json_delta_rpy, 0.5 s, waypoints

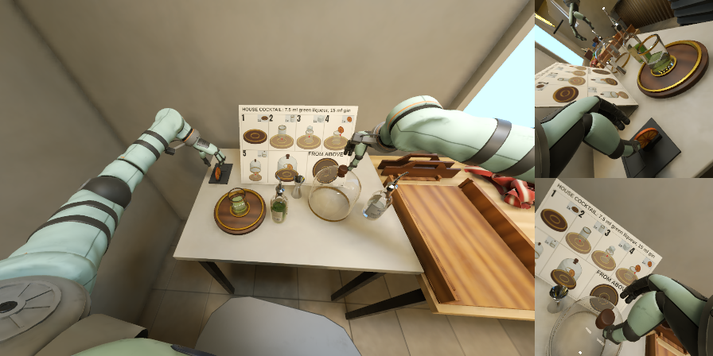R 534 -119 223, -1 18 -98, 100 4 0, 50, tips 13 8 104, 17 70 105, 3 70 105. L 567 339 86, 4 0 -100, -16 99 -1, 29, tips 13 -19 105, 18 -60 105, 4 -60 105. Base. Head 13 43. Camera 121 19 565, 65 16 -74, 22 -98 -2

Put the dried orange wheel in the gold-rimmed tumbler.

{"right": {"position": {"x": -0.1, "y": 0.2, "z": 0.0}, "thumb": {"thumb_x": 0.1, "thumb_y": -0.4, "thumb_z": 0.0}, "index": {"index_x": 0.0, "index_y": -0.3, "index_z": 0.1}, "middle": {"middle_x": 0.0, "middle_y": 0.5, "middle_z": 0.1}}, "left": {"position": {"x": 1.5, "y": -1.2, "z": -31.0}, "rotation": {"roll": 0.5, "pitch": 0.2, "yaw": 0.0}, "grip": 0.23, "thumb": {"thumb_x": 0.1, "thumb_y": -4.9, "thumb_z": -0.7}, "index": {"index_x": 0.0, "index_y": 4.7, "index_z": 0.0}, "middle": {"middle_x": 0.0, "middle_y": 3.1, "middle_z": 0.1}}, "head": {"pan": -0.1, "tilt": 0.0}}
